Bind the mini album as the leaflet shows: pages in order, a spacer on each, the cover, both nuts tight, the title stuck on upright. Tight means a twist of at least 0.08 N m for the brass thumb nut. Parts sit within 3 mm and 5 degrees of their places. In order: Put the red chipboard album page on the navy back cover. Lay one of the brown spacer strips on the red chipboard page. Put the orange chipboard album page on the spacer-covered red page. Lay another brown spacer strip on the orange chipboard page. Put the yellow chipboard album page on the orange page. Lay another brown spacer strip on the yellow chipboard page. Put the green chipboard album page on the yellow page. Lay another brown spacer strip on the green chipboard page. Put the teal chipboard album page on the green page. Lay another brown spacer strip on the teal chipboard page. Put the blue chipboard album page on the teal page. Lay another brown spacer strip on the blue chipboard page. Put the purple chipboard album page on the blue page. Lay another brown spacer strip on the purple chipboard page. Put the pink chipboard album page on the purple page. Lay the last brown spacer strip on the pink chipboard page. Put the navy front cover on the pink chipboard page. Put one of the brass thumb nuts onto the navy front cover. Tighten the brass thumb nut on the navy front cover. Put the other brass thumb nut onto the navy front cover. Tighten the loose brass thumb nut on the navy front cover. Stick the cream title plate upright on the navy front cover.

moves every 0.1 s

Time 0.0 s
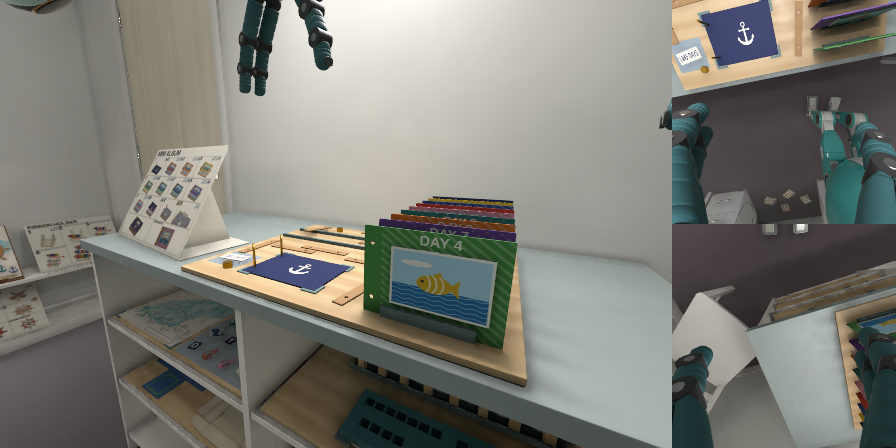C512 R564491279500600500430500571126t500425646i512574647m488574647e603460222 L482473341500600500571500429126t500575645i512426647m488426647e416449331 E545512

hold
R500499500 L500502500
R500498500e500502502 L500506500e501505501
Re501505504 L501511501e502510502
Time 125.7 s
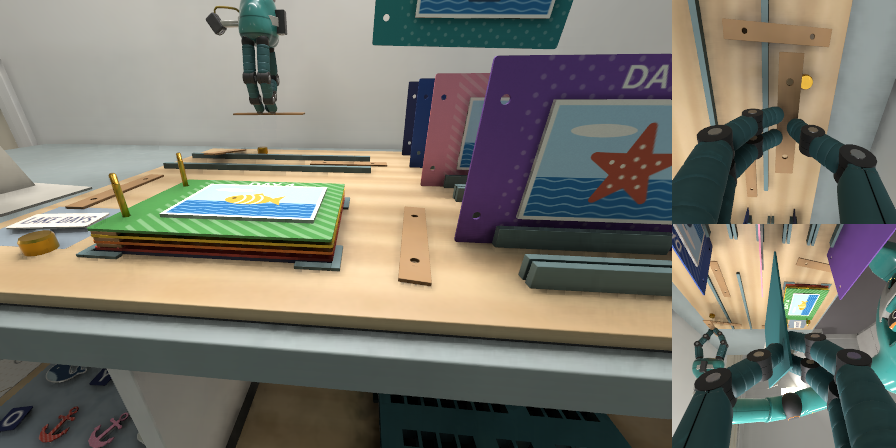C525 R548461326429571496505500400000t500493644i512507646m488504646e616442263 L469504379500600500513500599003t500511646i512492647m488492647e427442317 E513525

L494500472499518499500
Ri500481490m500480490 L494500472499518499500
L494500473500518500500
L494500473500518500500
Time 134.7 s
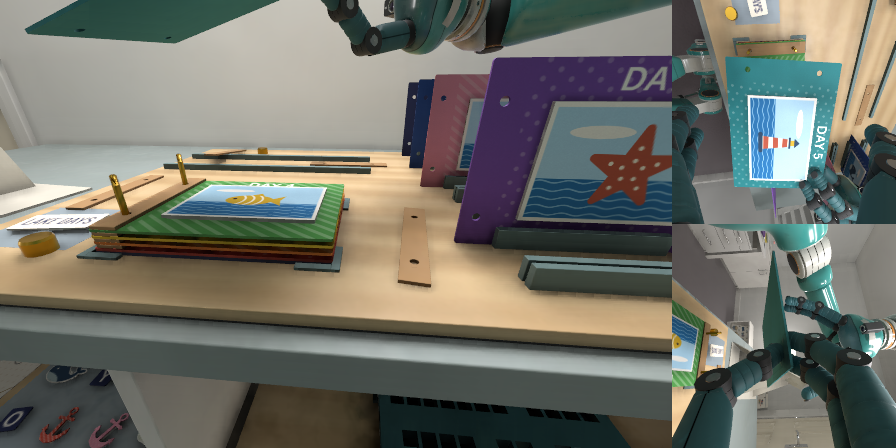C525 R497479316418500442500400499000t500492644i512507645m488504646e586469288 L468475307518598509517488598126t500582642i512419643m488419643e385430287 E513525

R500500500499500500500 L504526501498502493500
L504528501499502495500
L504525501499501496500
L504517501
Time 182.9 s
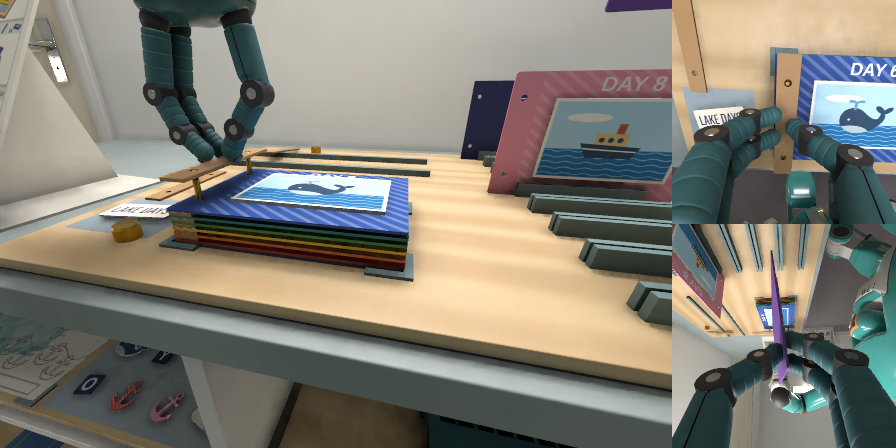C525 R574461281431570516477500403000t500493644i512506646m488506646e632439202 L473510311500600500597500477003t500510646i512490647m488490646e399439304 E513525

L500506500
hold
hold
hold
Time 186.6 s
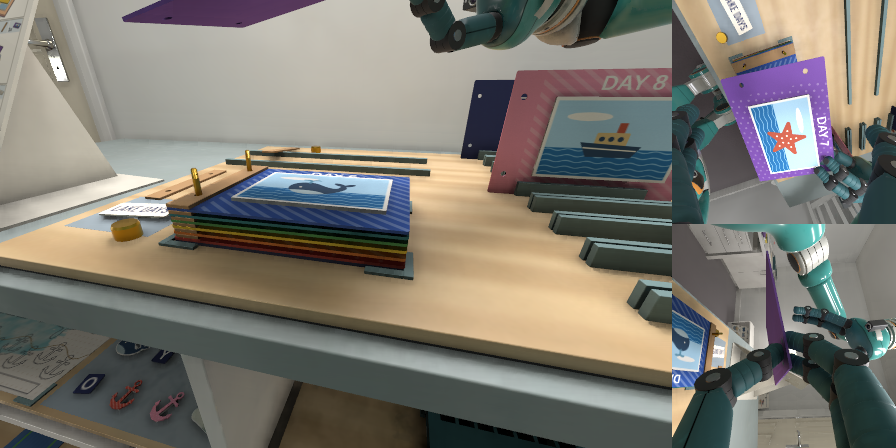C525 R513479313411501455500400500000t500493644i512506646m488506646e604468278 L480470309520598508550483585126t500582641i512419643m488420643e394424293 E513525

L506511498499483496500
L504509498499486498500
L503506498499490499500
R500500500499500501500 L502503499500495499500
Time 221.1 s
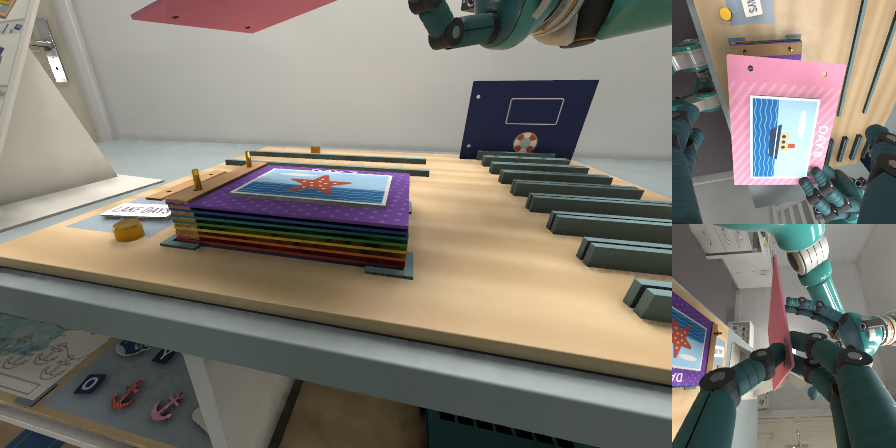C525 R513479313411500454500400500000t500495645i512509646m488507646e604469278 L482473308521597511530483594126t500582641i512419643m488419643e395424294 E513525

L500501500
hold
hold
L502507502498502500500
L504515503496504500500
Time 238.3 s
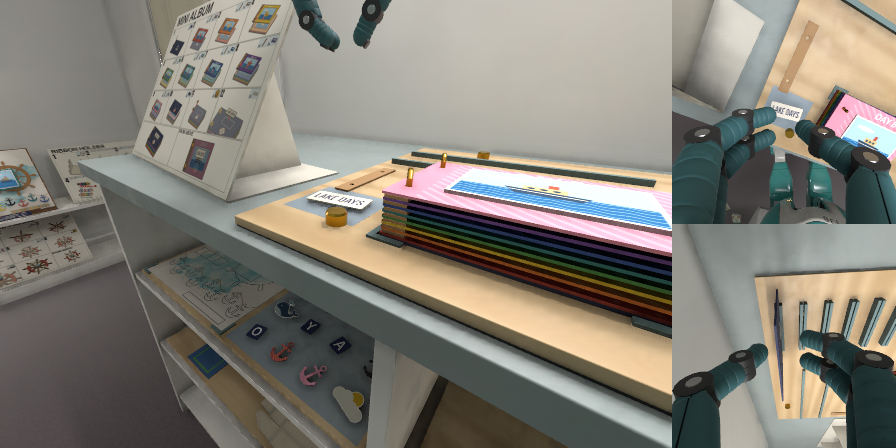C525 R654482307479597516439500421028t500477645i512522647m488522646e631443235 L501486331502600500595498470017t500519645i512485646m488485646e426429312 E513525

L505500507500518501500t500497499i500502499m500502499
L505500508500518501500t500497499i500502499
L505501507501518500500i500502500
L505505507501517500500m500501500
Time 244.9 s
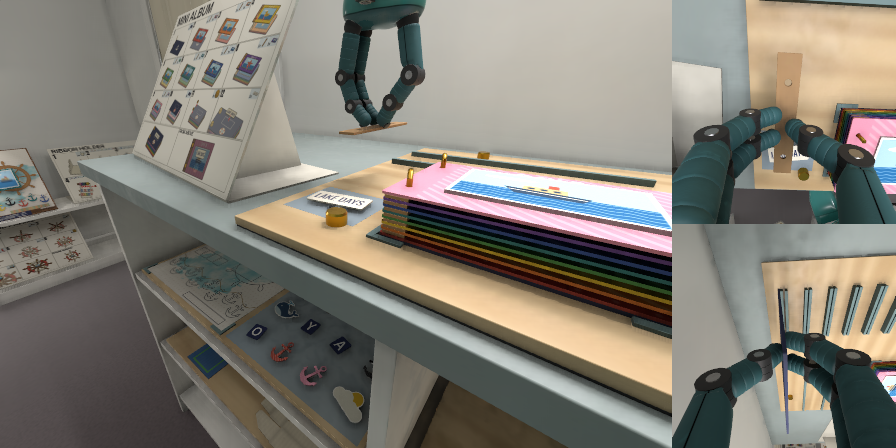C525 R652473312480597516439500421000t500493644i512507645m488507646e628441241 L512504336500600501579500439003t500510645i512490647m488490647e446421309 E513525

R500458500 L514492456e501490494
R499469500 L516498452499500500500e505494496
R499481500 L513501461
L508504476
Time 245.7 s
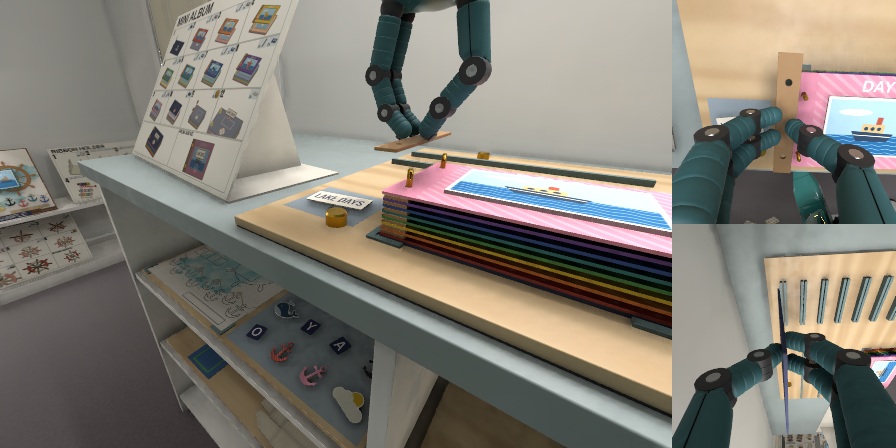C525 R652461312480597516439500421000t500493644i512507645m488507646e622435248 L518506316500600500579500439002t500510645i512490647m488490647e449417306 E513525

hold
hold
L501501493500499500500
L503502486
L503502484500499500500
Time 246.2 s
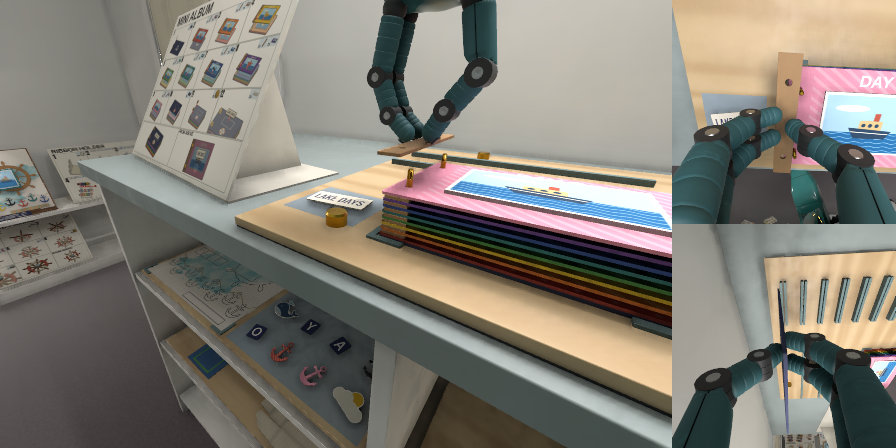C525 R652461312480597516439500421000t500493644i512507645m488507646e623435248 L518507313500600500580500440002t500509645i512490647m488490647e450416306 E513525

L502502487e503501500
L502503493499499501500e501505503
R500499501 L500504498e500508505
L500505500500500500500e499506504
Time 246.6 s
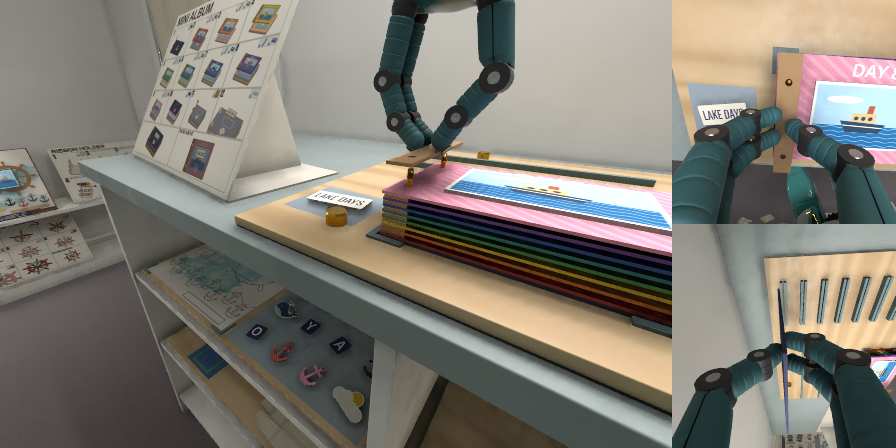C525 R652461312480597516439500421000t500493644i512507645m488507646e622435249 L519508310499600499581500441002t500509645i512490647m488490647e451418307 E513525

R500500500 L500505500
L500507500
L500509500
L500507500
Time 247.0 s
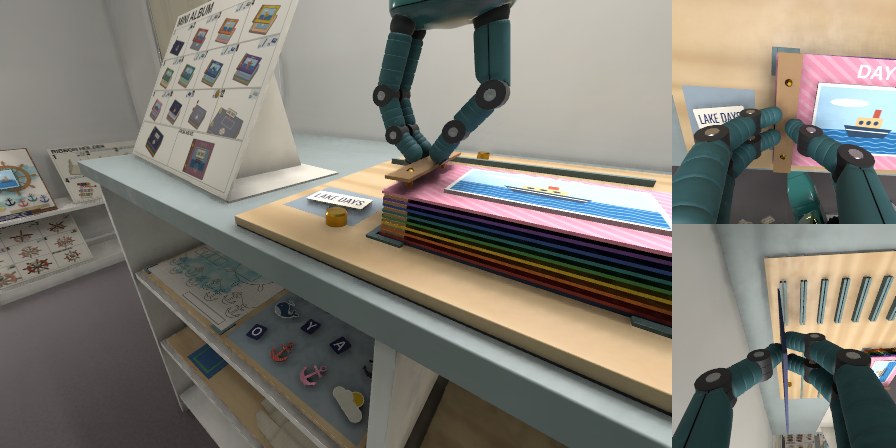C525 R652461312480597516439500421000t500493644i512507645m488507646e622435249 L519511310499600499580500440003t500510645i512490647m488490647e451419308 E513525

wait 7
L500502500
L500503500
hold
hold
hold
hold
hold
hold
R493501498498501503500 Lt500501501i500498501m500498501
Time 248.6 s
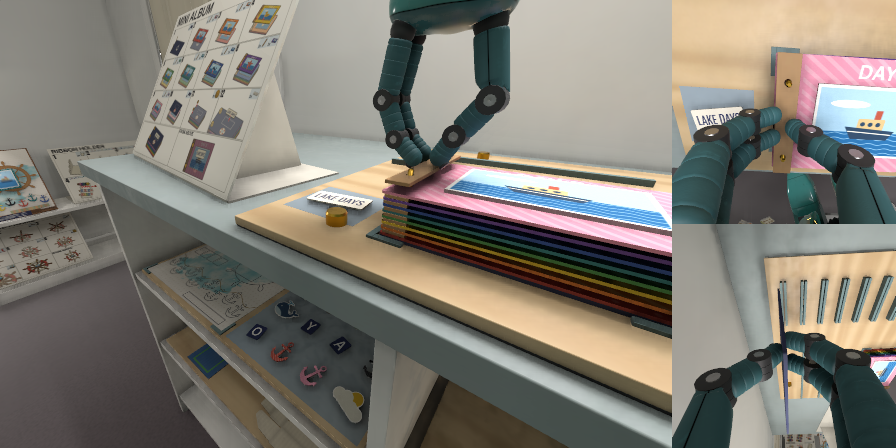C525 R652461312480597516439500421000t500493644i512507645m488507646e622435249 L519511310500600499580500440003t500510645i512490647m488490647e451420308 E513525

R484502496496502506500 L500502501t500528507i500471505m500471505
R474503494493504510500 L500497501t500560502i500440500m500440500
R467504492491505513500e504501492 L500489500t500562496i500439495m500439495
R463504490490505515500e504498489 L502472498500498499500t500551488i500456490m500457490
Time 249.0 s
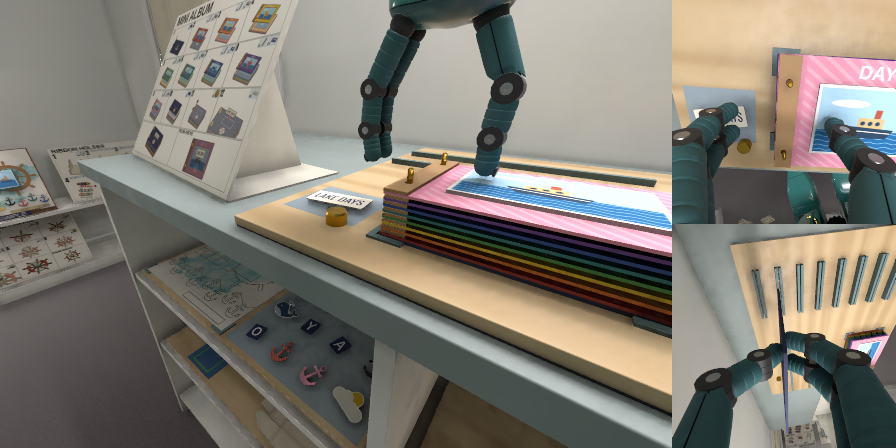C525 R641462309468594508436484425000t500493644i512507645m488507646e624436246 L519509310499600499580500440102t500559650i512440650m488440650e451419307 E513525

R463504489490505515500e504499488 L502459499500496499500t500524491
R463505489490505515500 L504452499499492498500t500507496m500491496e487491495
R463505490490506515500 L505451498498489498500t500502499i500497499e487499500
R463505490490506515500 L506451498498486497500t500502500e490500501
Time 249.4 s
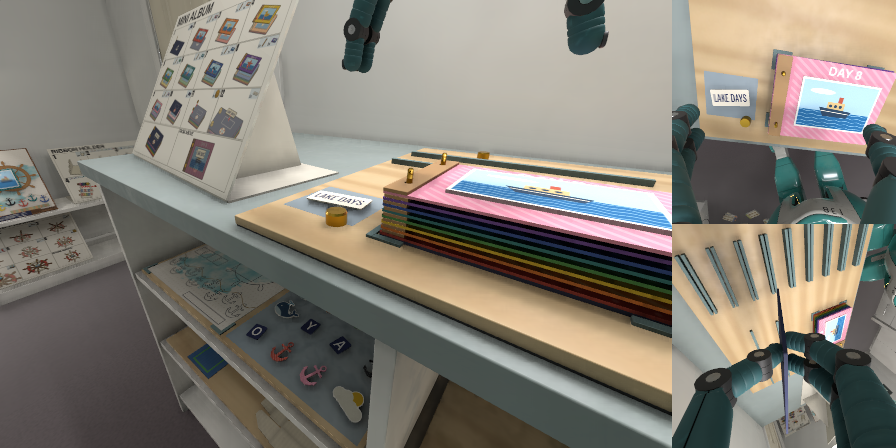C525 R624464305448586498436460434000t500493644i512507645m488507646e627437241 L521490309502600498586497450126t500580642i512419643m488420643e446415305 E513525

R463505490490505516500 L507453497499485497500t500502500e494498499
R462505490490505516500 L506462497499485497500e497498499
R462506490489505515500 L506475497498485497500t500499500e498500500
R463507490490506515500 L506487498498484497500
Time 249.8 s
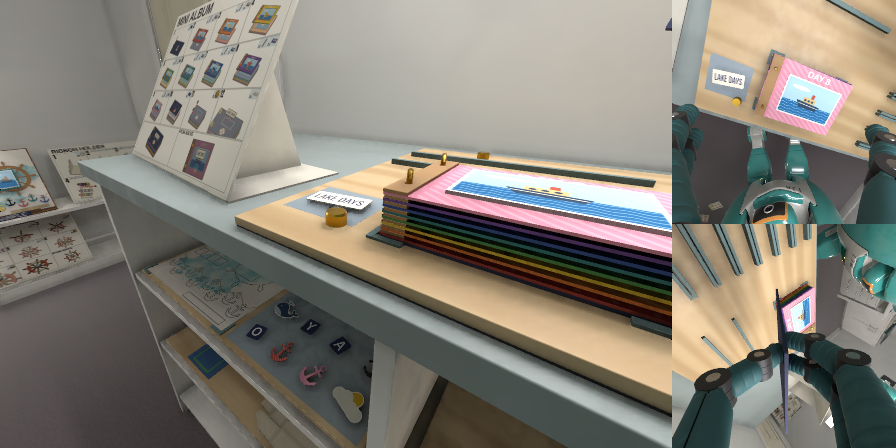C525 R608466300431571490443437447000t500493644i512507646m488507646e629440236 L523473308508600498595492471126t500582642i512419643m488419642e443414305 E513525

R463508490490506515500 L505496498498483497500
R463509489490506516500 L505498498498483496500e497501501
R462510490490506516500 L505498498499483496500e496505504
R462511490490506515500 L505499498499483496500
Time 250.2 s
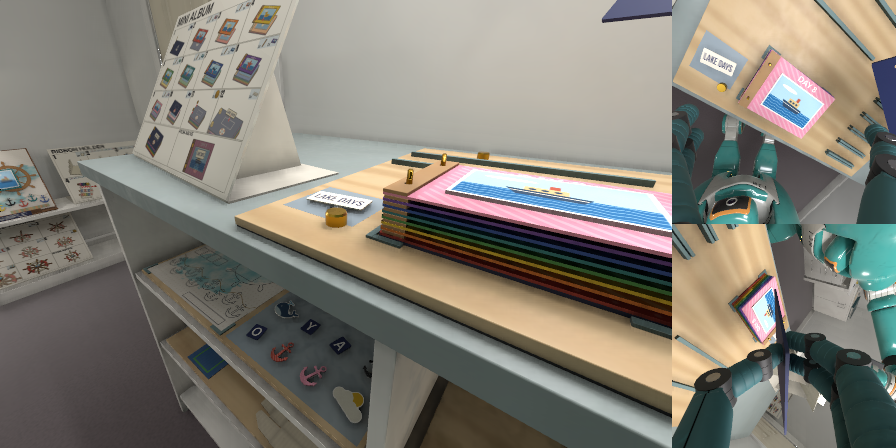C525 R591469295416552487456419462000t500493644i512507646m488507646e632443229 L526472307513599498599486496126t500582642i512419643m488419642e442415305 E513525

R462511490490505515500t500523486i500482491m500480489 L506499498498483496500
R462511489490505515500 L506498498498483496500
R462511489490506515500 L505498497498483496500e498499499
R462511490490506515500 L504499498499487497500e498502501
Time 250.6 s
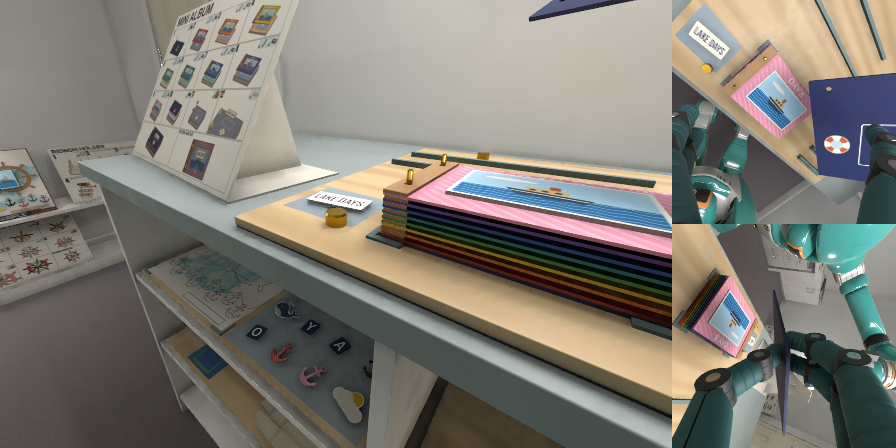C525 R574473291406531487472406478000t500493644i512507646m488506646e633445225 L528471306520598500596481522126t500582642i512419643m488419642e441414305 E513525

R462512490490506515500 L502500499499491498500e499503502
R461512489490506515500 L501500499
R463511489491506514500
R470509491492505512500
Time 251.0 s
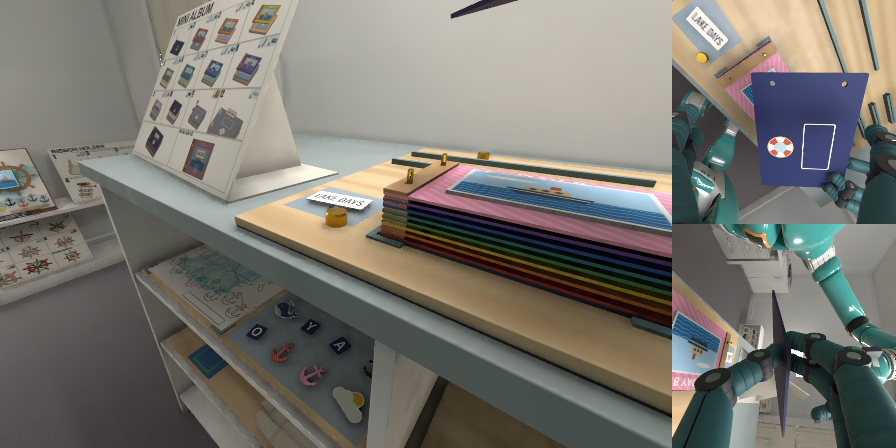C525 R558478286401508492492400495000t500493644i512507646m488506646e634448223 L529471305521598501593479530126t500582642i512419643m488419642e441414305 E513525

R479506494495503508500
R489503498497502504500
hold
hold
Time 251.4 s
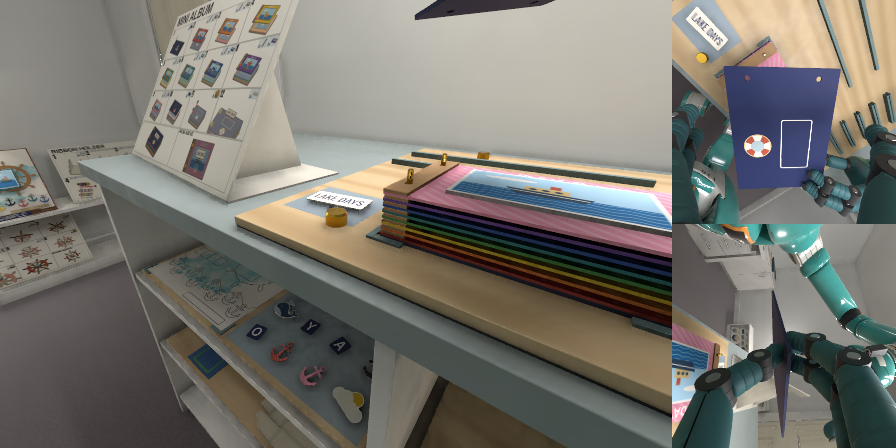C525 R552479285400500495500400500000t500493644i512507646m488506646e634449224 L529471305521598501593479530126t500582642i512419643m488419642e441414305 E513525

hold
R500500500 L503507499499499501500
L505515497498499503500
L507524496497499504500
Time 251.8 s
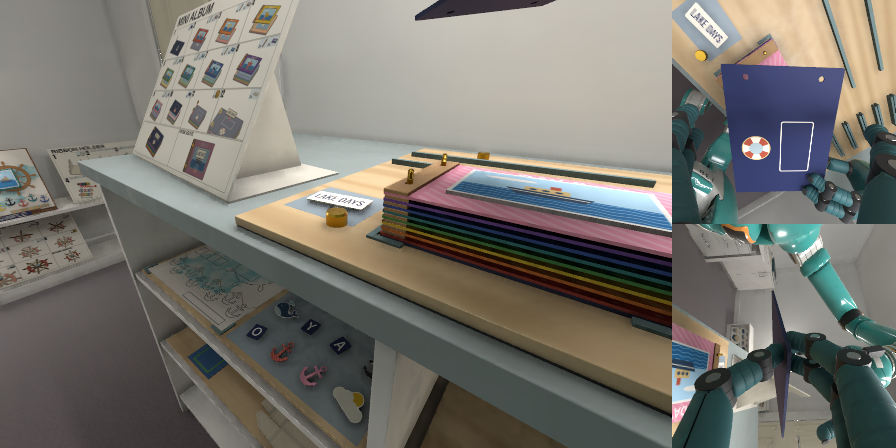C525 R552479285400500496500400500000t500493644i512507646m488506646e634449224 L530474305519598499593482531126t500582642i512419643m488419642e443415306 E513525

L508529495496499504500
L506525496
L503516498
L501508499
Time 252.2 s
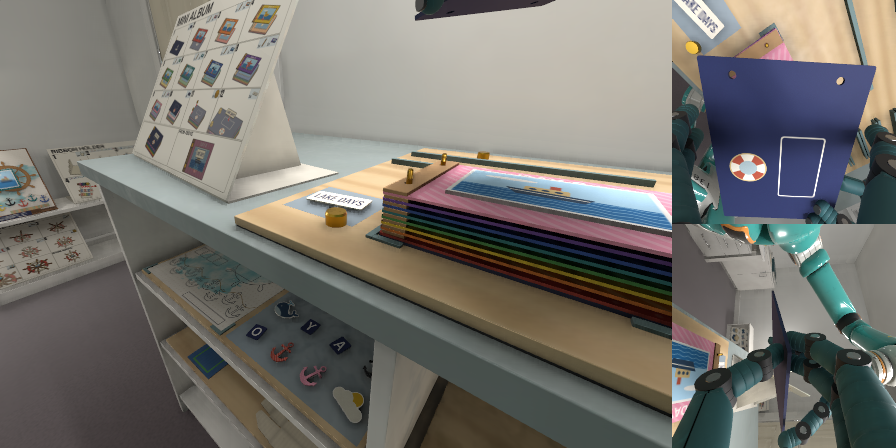C525 R552479285400500495500400500000t500493644i512507646m488506646e634449224 L532484303516599496594486532126t500582642i512419643m488419642e448419308 E513525

hold
hold
Lt500496503i500505503m500503502
Lt500495503i500506503
Lt500495503i500506503m500504503
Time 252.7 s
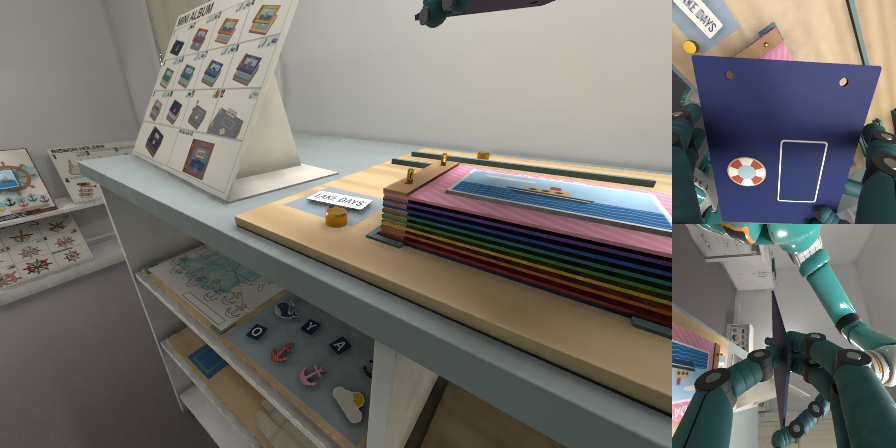C525 R552479285400500495500400500000t500493644i512507646m488506646e634449224 L533485303516599496594486532126t500579644i512422645m488421644e448420308 E513525

Lt500495502i500505502m500504503
Li500504501m500505502
Rt500522487i500480490 Lt500497500i500505500m500507501
Lt500498500i500506501m500507501
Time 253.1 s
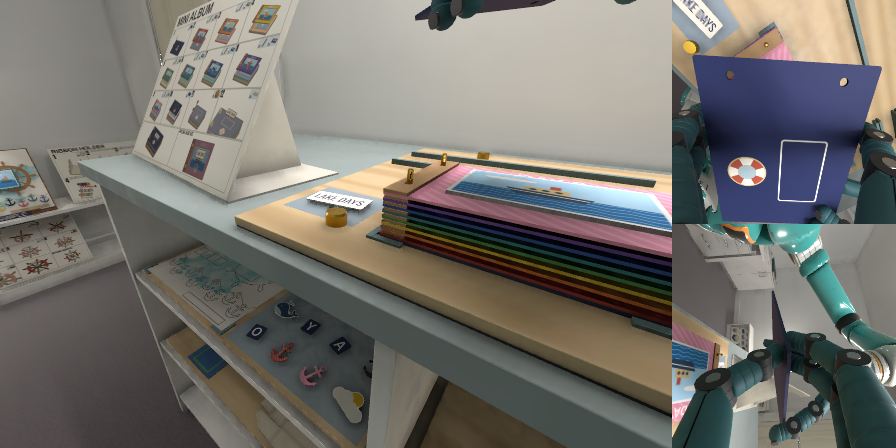C525 R552479285400500495500400500000t500493644i512507646m488506646e634449224 L533485303516599496594486532126t500574646i512428646m488427647e448420308 E513525

Lt500498500i500506500m500505500
Lt500497501i500502501m500501501
Lt500492503i500504502m500503502
Lt500488504i500507503m500507503
Lt500488504i500510503m500509503
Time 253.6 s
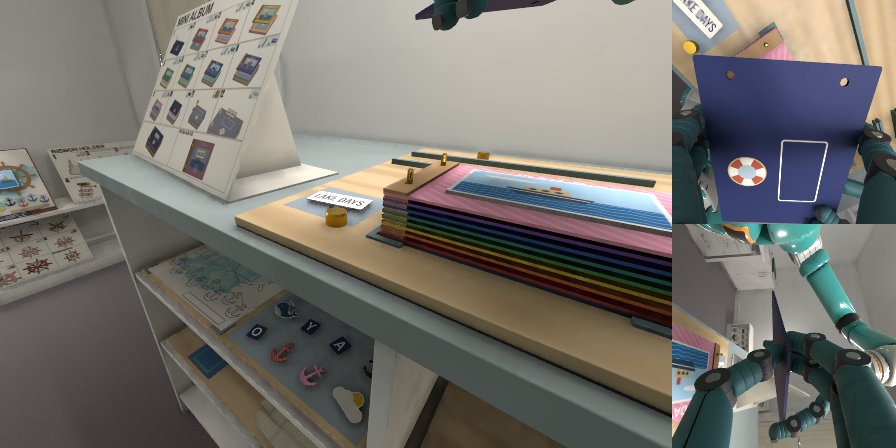C525 R552479285400500496500400500000t500493644i512507646m488506646e634449224 L533485303516599496594486532124t500571646i512430647m488430647e448420308 E513525

Lm500510502
Lt500489503
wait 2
Rt500512494i500490495m500489495
Rt500499500i500499500m500499500
Rt500499500i500501500m500501500
Rt500498500i500503500m500503500
Rt500497500i500504500m500504500
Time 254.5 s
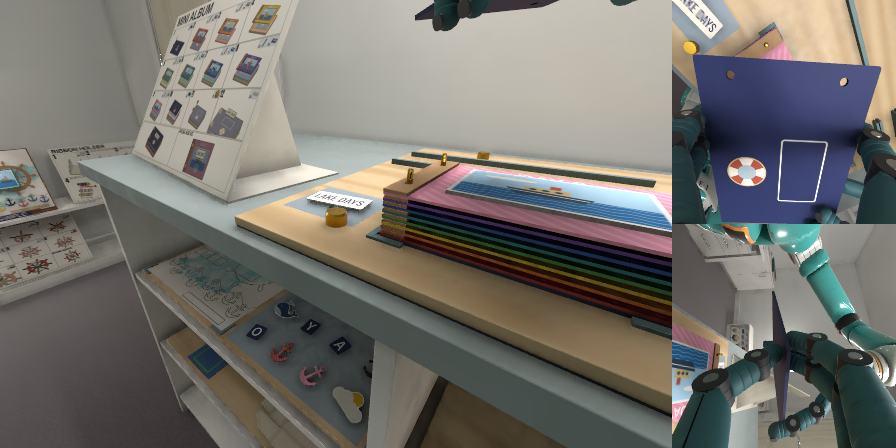C525 R552479285400500495500400500001t500491645i512510646m488508646e634449224 L533485303516599496594486532123t500571646i512431647m488431647e448420308 E513525

Rt500492500i500508500m500509500
Rt500487500i500511500m500512500
Rt500490501
hold
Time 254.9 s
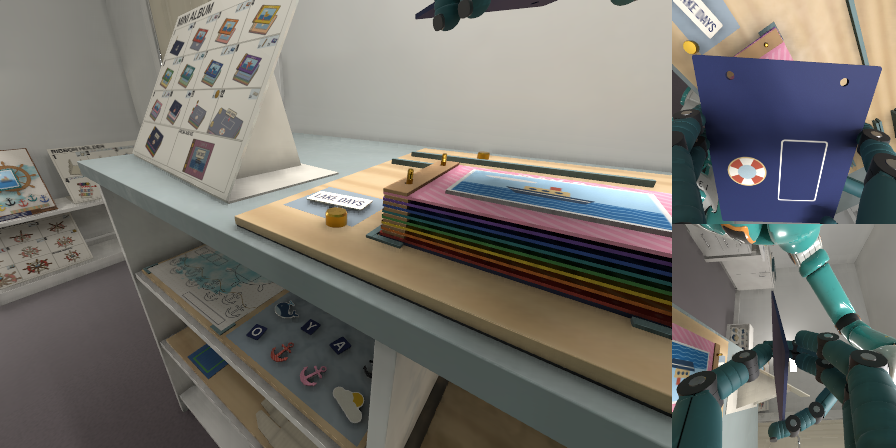C525 R552479285400500495500400500023t500479645i512519646m488519646e634449224 L533485303516599496594486532123t500571646i512431647m488431647e448420308 E513525

hold
Rt500499500
hold
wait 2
R507499500
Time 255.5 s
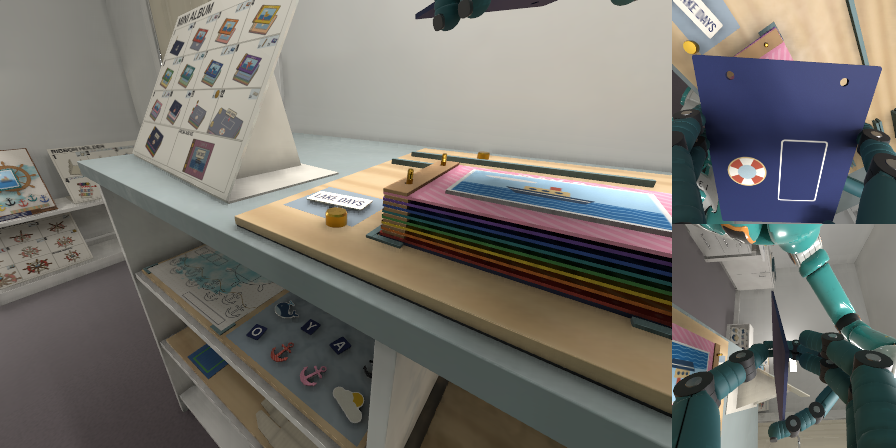C525 R552479285400500495500400500027t500477645i512522646m488521646e634449224 L533485303516599496594486532123t500571646i512431647m488431647e448420308 E513525

R519497501
R530496503501500499500 L500501500
R535495506503499496500 L500502500500499500500
R534494509506498492500 L500507499500495501500
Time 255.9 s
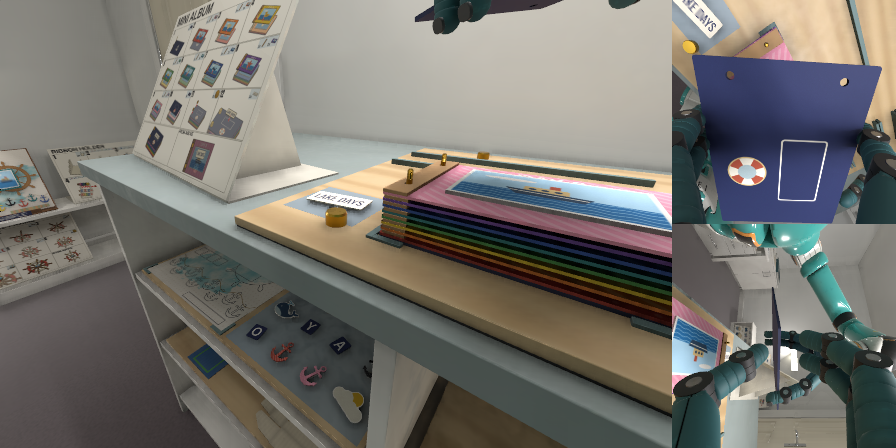C525 R565477287400505495495400497027t500477645i512522646m488521646e634448221 L533485303516599496593486534123t500571646i512431647m488431647e448420308 E513525

R530494512509497488500 L499515498500489503500
R527494513510497486500 L499522497500486504500
R526495513511497485500 L500525496499484505500
R527495514511497485500e497492508 L500526496499483505500
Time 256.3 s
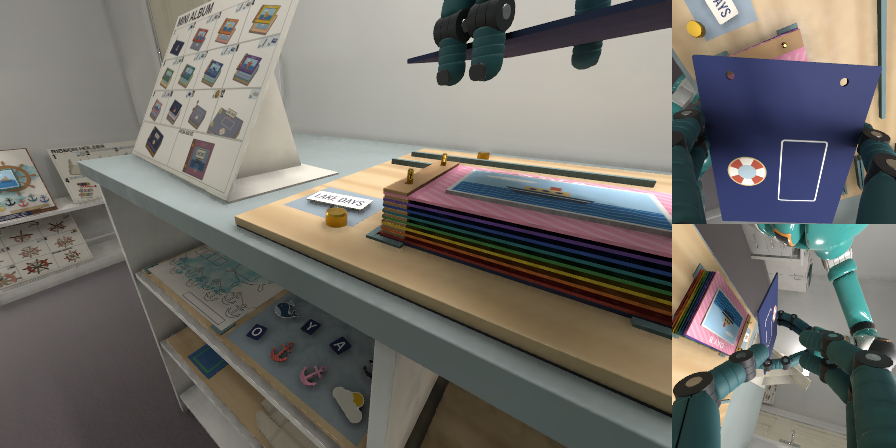C525 R577475292404526493475405481027t500477645i512522646m488521646e634447223 L532495302510600499584492553123t500571646i512431647m488431647e452420308 E513525

R527495514511497485500 L500526496500482505500
R526494514511497484500 L499526496500482505500
R526494513511497484500 L499526496500483505500
R526494513511497485500 L499523496500485504500
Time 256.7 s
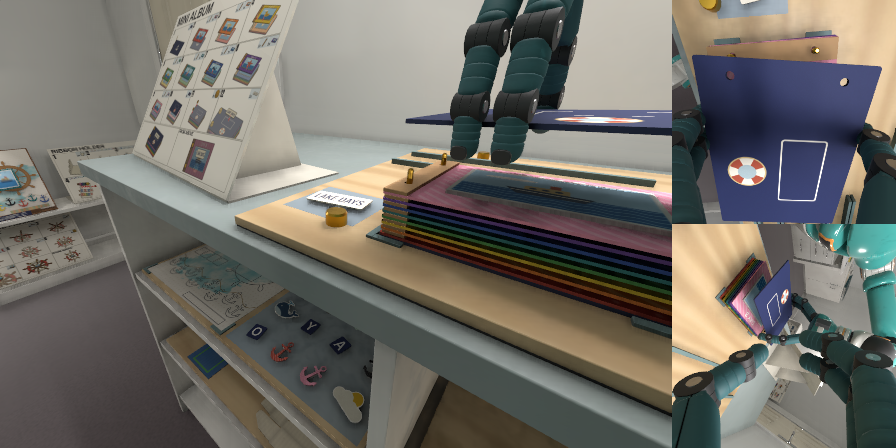C525 R589473298413549495456418465027t500477645i512522646m488521646e633444227 L531506300502600501568498573123t500571646i512431647m488431647e458422308 E513525

R525495513511497485500 L500518497499488503500e513501497
R526495513511497485500 L500511498499493502500e508500498
R526495513511497485500 L500504500500497501500
R525495513511497484500
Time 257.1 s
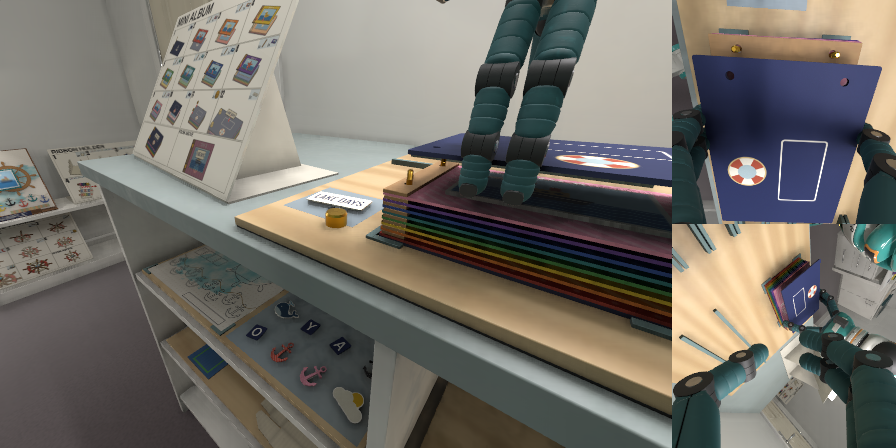C525 R601472304426567501441436450027t500477645i512522646m488521646e631442230 L531511300500600500561500580123t500571646i512431647m488431647e462423307 E513525

R525495513511497484500
R523495511509497486500
R517497509507498490500
R511498506505499494500
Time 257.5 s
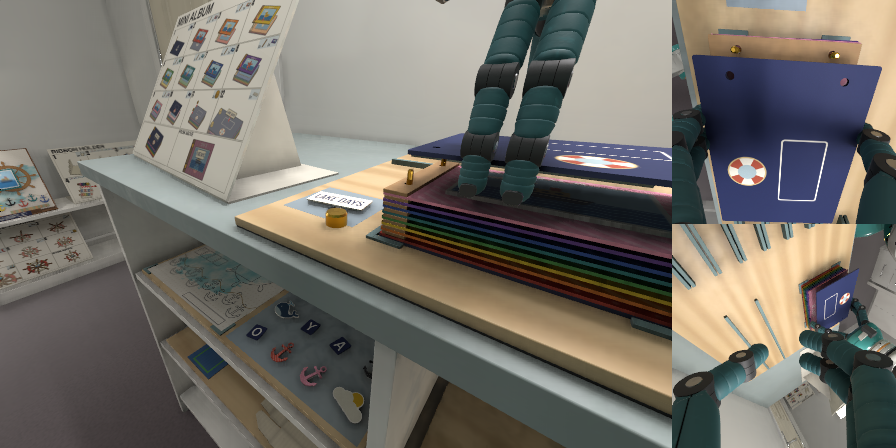C525 R610470308439579508433454441027t500477645i512522646m488521646e630440233 L531511300500600500561500580123t500571646i512431647m488431647e462423307 E513525

R505499502502500497500
hold
hold
L496502502
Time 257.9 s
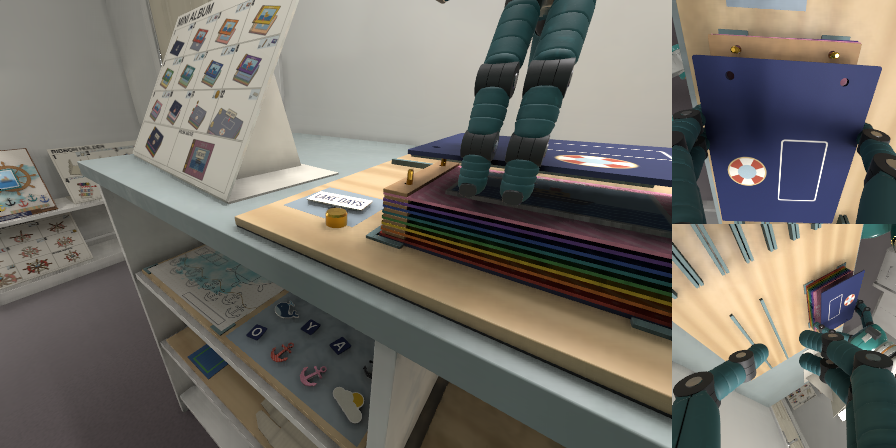C525 R611470308440580509432456441027t500477645i512522646m488521646e630440233 L531511300500600500561500579123t500571646i512431647m488431647e462423307 E513525

L492505505500500499500
L491506505500499499500
L492504504
L496503503
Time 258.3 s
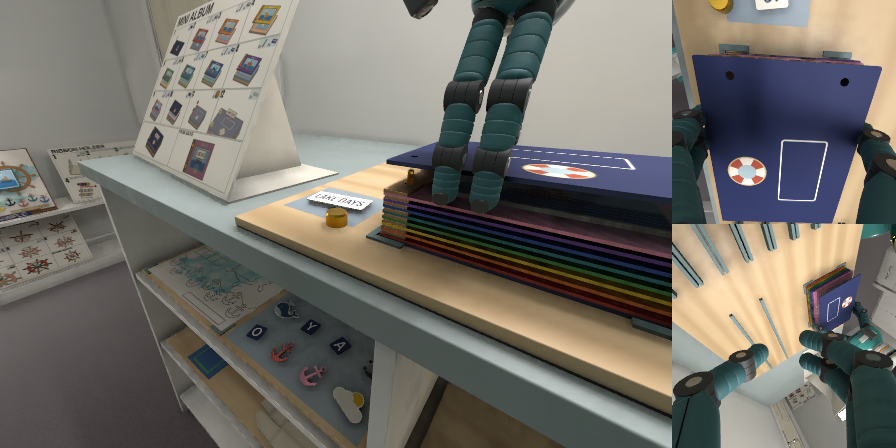C525 R611470308440580509432456441027t500477645i512522646m488521646e630440232 L528513302501600500560499580123t500571646i512431647m488431647e459423308 E513525

L499504501
L500505500
L500506499
L500507499
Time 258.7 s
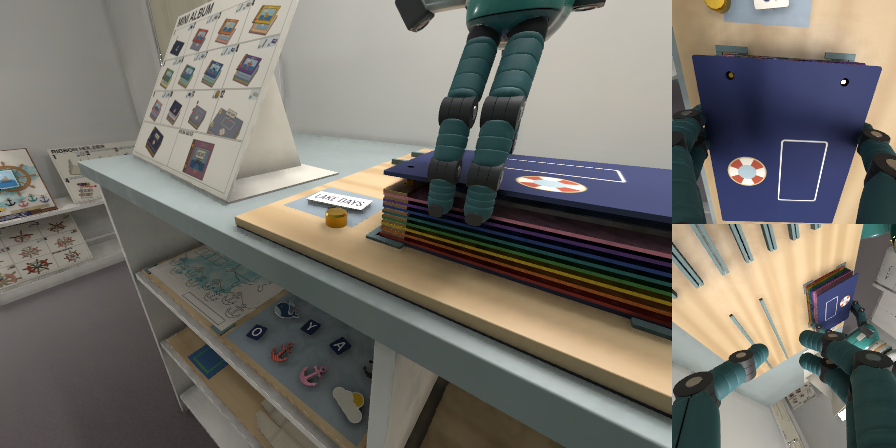C525 R611470308440580509432456441027t500477645i512522646m488521646e630440232 L528515302501600500560499580124t500571646i512431647m488431647e459424309 E513525

L500508500
L500506500
L500503500
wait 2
L500500500
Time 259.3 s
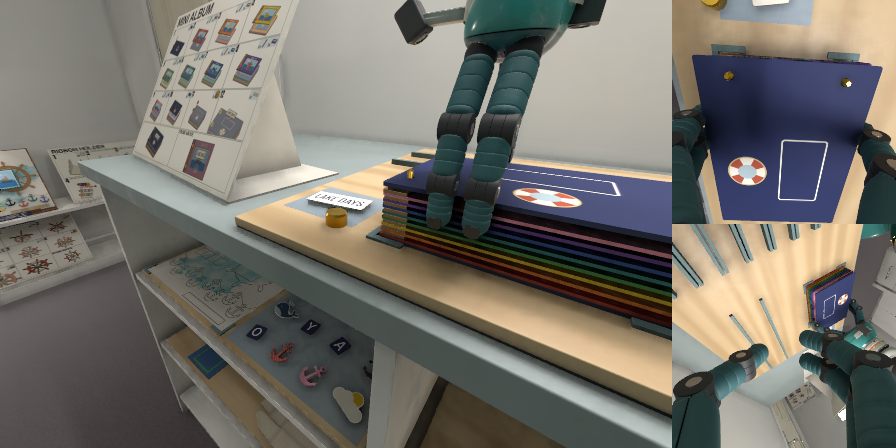C525 R611470308440580509432456441027t500477645i512522646m488521646e630440233 L528517302501600500560499580124t500572646i512431647m488431647e460425309 E513525

hold
L499500500
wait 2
L501500499
hold
